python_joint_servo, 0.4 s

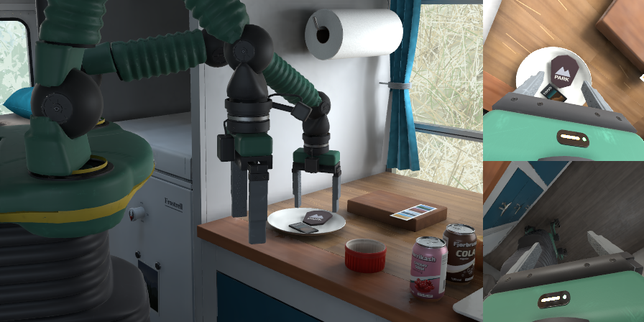R joints 14 6 -10 136 2 39 -25, 326 -311 986, 0 0 -100, 0 -100 0, 110. L joints -8 72 -27 59 30 51 33, 642 262 810, 5 5 -100, 80 -61 1, 90. Torso joints 662. Base. Camera 117 -1198 1307, 21 95 -24, 98 -22 0
right.servo_j([0.243, 0.097, -0.171, 2.370, 0.028, 0.677, -0.436])
right.gripper.move(0.110)
left.servo_j([-0.136, 1.264, -0.472, 1.027, 0.521, 0.896, 0.584])
left.gripper.move(0.090)
torso.move(0.662)
base.move(0.000, 0.000, 0.000)

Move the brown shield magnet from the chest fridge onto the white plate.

right.servo_j([0.242, 0.097, -0.170, 2.369, 0.028, 0.677, -0.434])
left.servo_j([-0.180, 1.136, -0.474, 1.029, 0.493, 1.074, 0.639])
left.gripper.move(0.098)
